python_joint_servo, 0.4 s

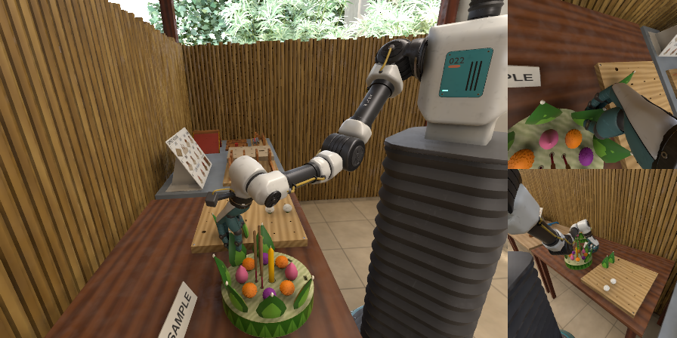R joints 38 5 53 -17 -88 82, 556 -338 71, -2 27 -96, 8 -96 -28, 9, tips 16 35 125, 24 59 126, 6 59 125, -10 43 56, -22 42 51. Torso joints 448. Base. Camera 888 131 493, -62 -71 -33, -74 67 -4
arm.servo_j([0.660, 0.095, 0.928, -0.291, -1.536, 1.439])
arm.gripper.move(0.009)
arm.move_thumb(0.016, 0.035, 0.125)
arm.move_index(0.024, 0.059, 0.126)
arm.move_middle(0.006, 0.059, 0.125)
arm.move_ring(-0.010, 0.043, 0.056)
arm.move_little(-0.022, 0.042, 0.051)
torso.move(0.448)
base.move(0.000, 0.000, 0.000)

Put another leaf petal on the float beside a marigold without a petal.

arm.servo_j([0.659, 0.094, 0.911, -0.292, -1.520, 1.445])
arm.gripper.move(0.000)
arm.move_thumb(0.017, 0.047, 0.121)
arm.move_index(0.023, 0.052, 0.123)
arm.move_middle(0.006, 0.053, 0.123)
arm.move_ring(-0.011, 0.042, 0.056)
arm.move_little(-0.021, 0.042, 0.051)
